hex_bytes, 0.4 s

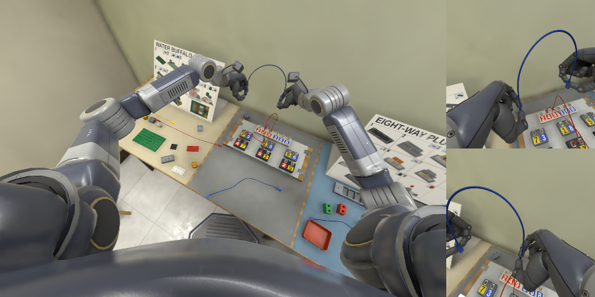R 227 456 471, -41 87 27, 44 -7 90, 1, tips 19 34 107, 20 54 108, 6 45 63, -10 43 56, -22 42 51. L 92 462 511, 46 87 -17, -43 5 -90, 1, tips 18 -34 106, 19 -55 108, 7 -45 63, -10 -42 56, -22 -42 51. Base. Camera 729, 0 87 49, 100 0 0

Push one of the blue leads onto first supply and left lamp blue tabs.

5C096D7957B79078C9FEB800800800800800800800800800800800800800800800A336648137E87E7860FEF800800800800800800800800800800800800800800800800800800
